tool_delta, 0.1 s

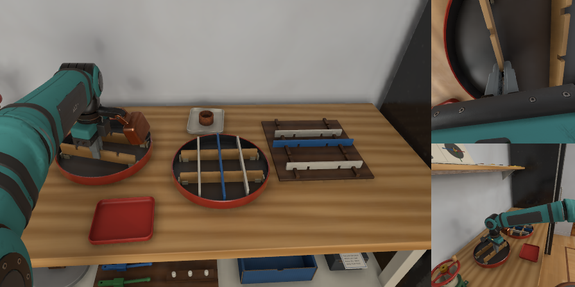R -320 556 628, -6 100 1, 16 0 99, 5. Camera 1475, 1 63 77, 100 -2 0

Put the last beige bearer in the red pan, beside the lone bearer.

R501500506500495500495
